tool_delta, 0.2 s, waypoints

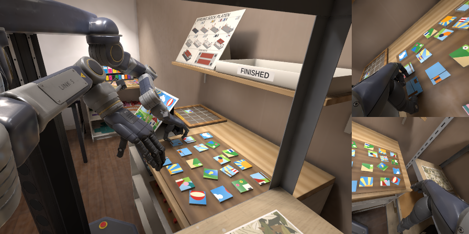R -91 283 401, 0 100 0, 97 0 -26, 96, tips 15 -12 123, 21 106 124, 4 106 125, -13 107 122, -28 104 102. L 6 427 740, 0 100 0, -90 0 -44, 36, tips 15 -12 112, 15 -82 113, 6 -44 74, -10 -40 66, -22 -39 59. Base. Camera 458, 0 39 92, 100 -1 0

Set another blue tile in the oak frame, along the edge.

R500500500500500500500 L500500502500500500501t500501500i500499500m500500500r500500500l500500500 B500500500
